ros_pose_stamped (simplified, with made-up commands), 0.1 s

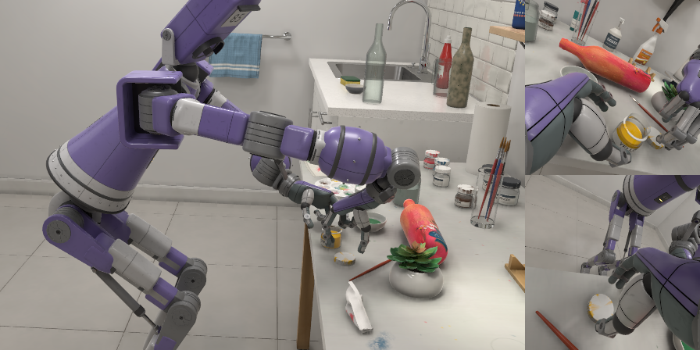R 538 -369 45, 0 0 -100, -86 50 0, 60, tips 15 9 124, 23 85 125, 7 84 125, -10 40 65. L 508 -246 41, 23 -85 -48, -97 -26 0, 72, tips 15 -3 124, 24 -90 126, 6 -90 125, -10 -40 66. Camera 353 -1591 612, -1 95 -32, 100 2 4
right_pose: {position: {x: 0.5379, y: -0.3693, z: 0.0454}, orientation: {x: 0.498, y: -0.867, z: 0.000, w: 0.001}}
right_gripper: {position: 0.0600}
right_thumb: {thumb_x: 0.0152, thumb_y: 0.0095, thumb_z: 0.1240}
right_index: {index_x: 0.0234, index_y: 0.0845, index_z: 0.1251}
right_middle: {middle_x: 0.0065, middle_y: 0.0844, middle_z: 0.1255}
right_ring: {ring_x: -0.0097, ring_y: 0.0402, ring_z: 0.0654}
left_pose: {position: {x: 0.5078, y: -0.2462, z: 0.0410}, orientation: {x: 0.684, y: -0.523, z: 0.404, w: 0.310}}
left_gripper: {position: 0.0723}
left_thumb: {thumb_x: 0.0147, thumb_y: -0.0030, thumb_z: 0.1240}
left_index: {index_x: 0.0238, index_y: -0.0903, index_z: 0.1256}
left_middle: {middle_x: 0.0059, middle_y: -0.0902, middle_z: 0.1249}
left_ring: {ring_x: -0.0100, ring_y: -0.0402, ring_z: 0.0660}

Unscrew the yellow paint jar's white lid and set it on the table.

right_pose: {position: {x: 0.5324, y: -0.3720, z: 0.0864}, orientation: {x: 0.459, y: -0.888, z: 0.007, w: -0.022}}
right_gripper: {position: 0.0617}
right_thumb: {thumb_x: 0.0152, thumb_y: 0.0086, thumb_z: 0.1240}
right_index: {index_x: 0.0233, index_y: 0.0851, index_z: 0.1251}
right_middle: {middle_x: 0.0065, middle_y: 0.0846, middle_z: 0.1255}
right_ring: {ring_x: -0.0098, ring_y: 0.0398, ring_z: 0.0663}
left_pose: {position: {x: 0.4999, y: -0.2072, z: 0.0732}, orientation: {x: 0.696, y: -0.533, z: 0.383, w: 0.292}}
left_thumb: {thumb_x: 0.0148, thumb_y: -0.0023, thumb_z: 0.1242}
left_index: {index_x: 0.0237, index_y: -0.0898, index_z: 0.1256}
left_middle: {middle_x: 0.0059, middle_y: -0.0909, middle_z: 0.1254}
left_ring: {ring_x: -0.0099, ring_y: -0.0402, ring_z: 0.0661}
